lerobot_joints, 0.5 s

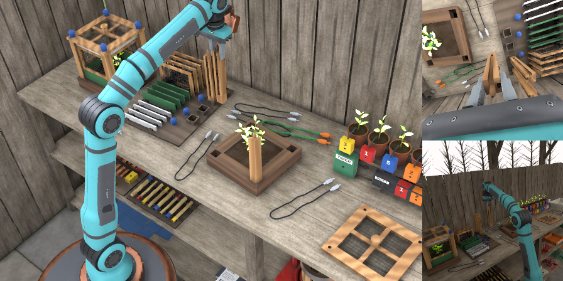R joints 6 10 64 0 106 -8, 725 -75 1182, 0 0 -100, -3 100 0, 30. Base. Camera -479 -1197 2298, 51 52 -69, 65 -76 -9
{"j1.pos": 6.5, "j2.pos": 10.1, "j3.pos": 64.1, "j4.pos": 0.2, "j5.pos": 105.6, "j6.pos": -8.0, "grip.pos": 27, "forward.pos": 0.0, "left.pos": 0.0, "turn_left.pos": 0.0}

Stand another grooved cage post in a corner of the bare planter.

{"j1.pos": 17.7, "j2.pos": 15.8, "j3.pos": 56.6, "j4.pos": -0.1, "j5.pos": 107.5, "j6.pos": -15.8, "grip.pos": 16, "forward.pos": -0.2, "left.pos": -0.1, "turn_left.pos": 0.0}
